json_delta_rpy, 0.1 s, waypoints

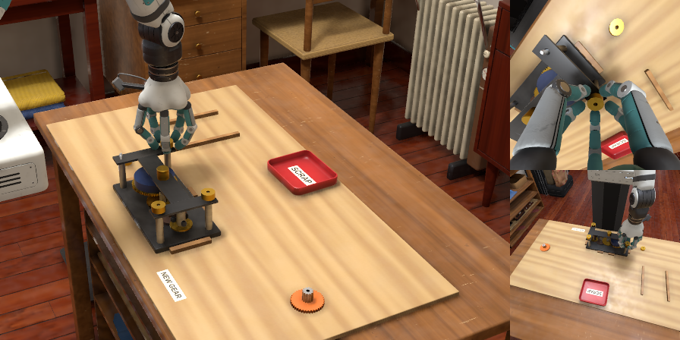R 476 187 867, 0 0 -100, 100 -10 0, 34, tips 0 -25 146, 23 -7 146, 15 20 146, -15 21 146, -24 -7 146. Base. Camera -70 -1248 1748, 39 75 -53, 89 -46 1

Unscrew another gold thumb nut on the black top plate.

{"arm": {"position": {"x": 0.6, "y": -0.7, "z": 0.6}, "rotation": {"roll": -0.1, "pitch": 0.0, "yaw": -38.5}, "grip": 0.21, "thumb": {"thumb_x": 0.0, "thumb_y": -0.2, "thumb_z": 0.3}, "index": {"index_x": 0.1, "index_y": -0.1, "index_z": 0.0}, "middle": {"middle_x": -0.4, "middle_y": -0.4, "middle_z": 0.1}, "ring": {"ring_x": -0.1, "ring_y": 0.8, "ring_z": -0.7}, "little": {"little_x": 0.1, "little_y": 0.1, "little_z": 0.0}}, "base": {"forward": -0.1, "left": -0.1, "turn_left": 0.0}}
